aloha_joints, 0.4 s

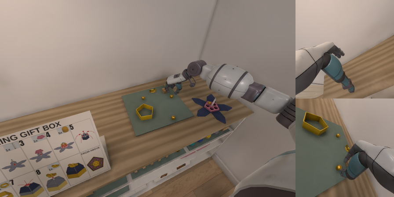R joints 53 65 -37 93 79 -53 -33, 724 -466 886, 12 -13 -99, 72 70 -1, 18, tips 21 32 153, 23 85 154, 9 55 93. L joints 73 53 -23 110 56 -98 30, 714 370 1197, 0 0 -100, -100 0 0, 119, tips 22 14 152, 30 -130 154, 6 -130 154. Torso joints 494. Base. Head -24 44. Camera 182 -34 1464, 66 -29 -69, -41 -91 0
[1.281, 0.933, -0.401, 1.927, 0.972, -1.716, 0.528, 1.00, 0.022, 0.014, 0.152, 0.030, -0.130, 0.154, 0.006, -0.130, 0.154, 0.932, 1.127, -0.641, 1.621, 1.380, -0.922, -0.583, 0.15, 0.021, 0.032, 0.153, 0.023, 0.085, 0.154, 0.009, 0.055, 0.093, 0.494, 0.000, 0.000, 0.000, -0.418, 0.768]

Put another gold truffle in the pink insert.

[1.281, 0.933, -0.401, 1.927, 0.972, -1.716, 0.529, 1.00, 0.022, 0.014, 0.152, 0.030, -0.130, 0.154, 0.006, -0.130, 0.154, 0.920, 1.124, -0.642, 1.617, 1.377, -0.907, -0.590, 0.14, 0.021, 0.033, 0.153, 0.022, 0.085, 0.154, 0.009, 0.055, 0.093, 0.494, 0.000, 0.000, 0.000, -0.417, 0.767]
